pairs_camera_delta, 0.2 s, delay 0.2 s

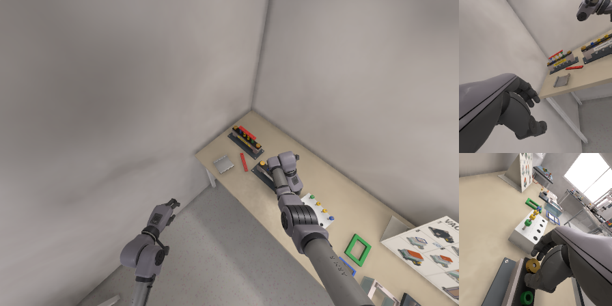R 351 193 874, 0 47 88, 56 73 -39, 36, tips 15 21 124, 23 72 125, 5 72 125, -11 40 66, -27 38 59. L -255 270 717, 9 15 98, -24 96 -13, 38, tips 15 -20 125, 23 -73 125, 5 -73 125, -11 -40 66, -27 -37 59. Base. Head 0 62. Camera 968, 0 -47 -88

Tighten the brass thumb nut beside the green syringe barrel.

R: position x=-2 y=-1 z=+1 rotation rx=+0.1 ry=-16.6 rz=-30.9 grip=+1 thumb thumb_x=+0 thumb_y=+0 thumb_z=+0 index index_x=+0 index_y=+0 index_z=+0 middle middle_x=+0 middle_y=+1 middle_z=+0 ring ring_x=+0 ring_y=+0 ring_z=+0 little little_x=+0 little_y=+0 little_z=-1 | L: grip=+1 thumb thumb_x=+0 thumb_y=+0 thumb_z=+0 index index_x=+0 index_y=+0 index_z=+0 middle middle_x=+0 middle_y=-1 middle_z=+0 ring ring_x=+0 ring_y=+0 ring_z=+0 little little_x=+0 little_y=+0 little_z=+0 | base forward=+0 left=+0 turn_left=+0.0
